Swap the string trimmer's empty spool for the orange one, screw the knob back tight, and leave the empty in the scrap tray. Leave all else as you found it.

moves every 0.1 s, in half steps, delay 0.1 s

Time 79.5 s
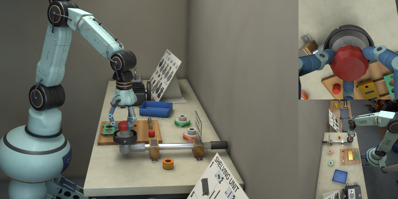C519 R475635565500600500437500578047t500470646i529514646m472516646e413533612

R500496500500510500500t500497500i502501500m498501500
R500496500500522500500t500496500i504502500m497502500
R500498502500556500500t500493500i504504500m495503500
R500502500498590500500i503504500
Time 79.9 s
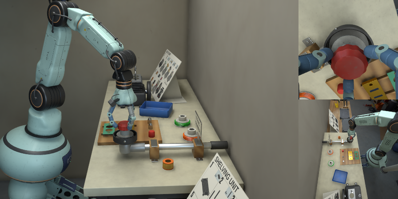C519 R475634565500600500449500586055t500466646i533516647m469518646e413533612

R500502500498606500500t500496501i501503500m497501500
R500502500500608500500
R500500500500608500500
R500500500500610500500
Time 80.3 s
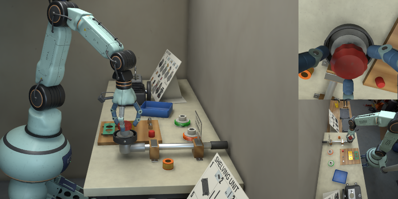C519 R475634565500600500525500597063t500460647i535519647m466520646e412533612

R500500500500608500500
R500502500500608500500
R500502500500608500500
R500500500500608500500
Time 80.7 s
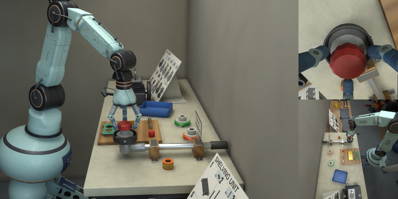C519 R475634565500600500588500547063t500460647i535519647m466520646e412533612

R500500500500606500500
R500500500500606500500
R500500500500606500500
R500500500500608500500
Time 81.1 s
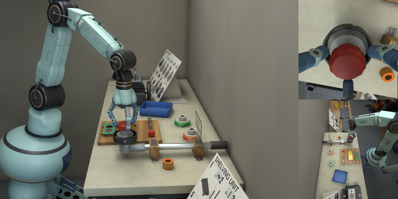C519 R475634565500600500595500468063t500460647i535519647m466520646e413533612

R500500500500606500500
R500500500500608500500
R500500500500608500500
R498502500500608500500
